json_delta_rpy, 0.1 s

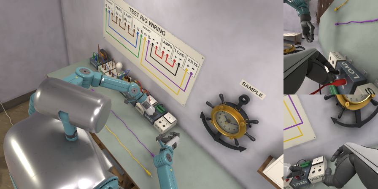R 557 -73 127, 36 79 -50, 91 -42 0, 13, tips 18 27 106, 18 67 108, 7 44 74. L 628 90 70, 57 -12 -81, 15 99 -4, 0, tips 9 -37 123, 16 -56 126, 7 -45 62. Base. Camera -79 -393 1136, 52 44 -73, 75 -65 13

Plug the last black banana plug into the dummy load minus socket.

{"left": {"position": {"x": 0.6, "y": -1.1, "z": 2.4}}}
